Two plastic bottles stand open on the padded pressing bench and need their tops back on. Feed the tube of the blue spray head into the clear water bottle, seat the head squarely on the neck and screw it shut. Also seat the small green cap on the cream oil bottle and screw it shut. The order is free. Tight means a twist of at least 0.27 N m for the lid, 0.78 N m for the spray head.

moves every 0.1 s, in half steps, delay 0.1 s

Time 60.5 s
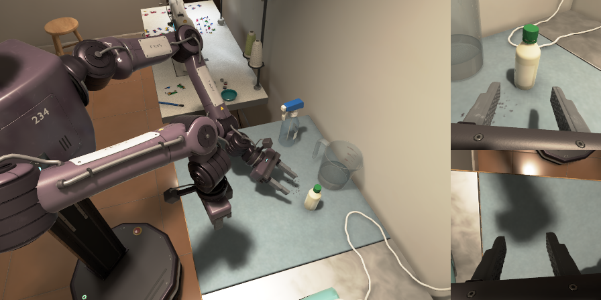C550 R492671334500600500458500591048e431583294 L553703378580542457453499412060e466623458

done
